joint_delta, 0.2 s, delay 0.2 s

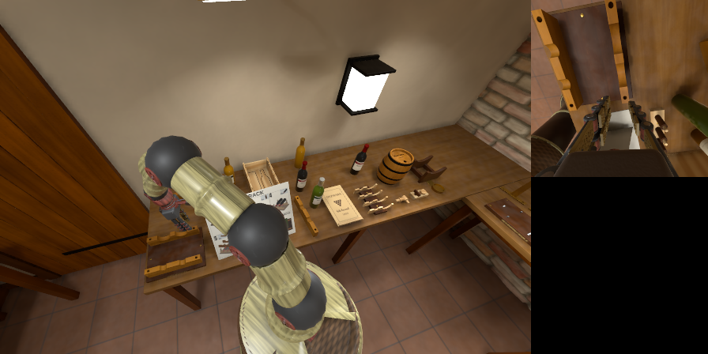R joints -4 31 34 79 -7 41 -41, 625 19 971, -8 -9 -99, 78 -63 0, 36. Torso joints 379. Base. Camera 31 133 1867, 42 -49 -76, -76 -65 0

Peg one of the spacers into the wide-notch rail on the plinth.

R614510484476533498405500 B500500500
